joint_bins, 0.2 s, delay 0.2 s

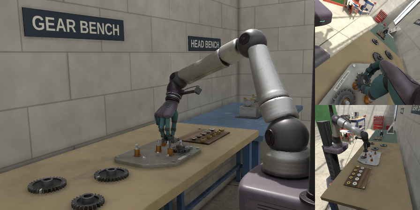R joints 42 38 35 81 14 78 -111, 521 -60 947, 0 -1 -100, -10 100 -1, 27, tips 16 25 124, 24 67 126, 6 68 125, -10 43 56, -22 42 51. Torso joints 597. Base. Camera -191 924 1241, 61 -78 -14, -79 -61 -3

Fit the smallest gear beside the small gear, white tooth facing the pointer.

127 133 127 128 126 126 126 32 128 128 128 128 128 128 128 128 128 128 128 128 128 128 128 128 128 128 128
